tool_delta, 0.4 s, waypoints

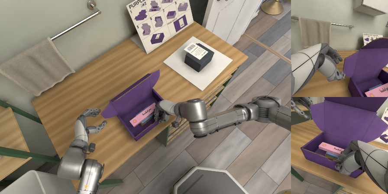R -7 768 259, -31 92 -24, -62 -1 79, 0, tips 17 40 133, 25 52 135, 8 53 134, -12 53 131. L -261 672 240, 45 69 57, 59 25 -77, 39, tips 14 -23 134, 25 -79 136, 7 -79 135, -11 -80 132. Base. Camera 1627, -8 89 44, 100 9 0

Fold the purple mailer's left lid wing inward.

R499499502500500500500t503532485i495480490m498491495r500493496 L499504516500500500501t500500500i500500500m500500500r500500500
